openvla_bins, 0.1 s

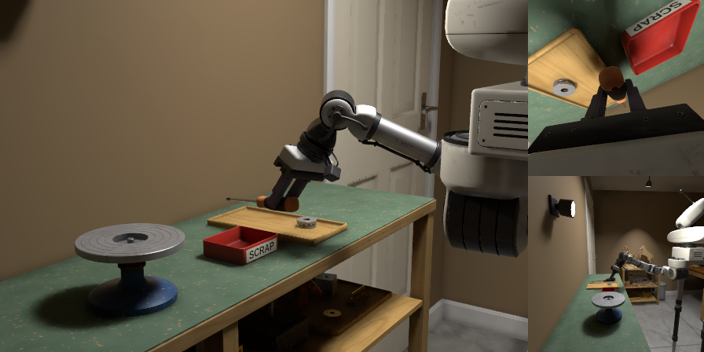R 34 52 1304, -47 79 38, -70 -7 -72, 33. Base. Camera 405, -1 -98 -21

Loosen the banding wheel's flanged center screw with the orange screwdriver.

121 121 115 118 135 135 46 128 128 128
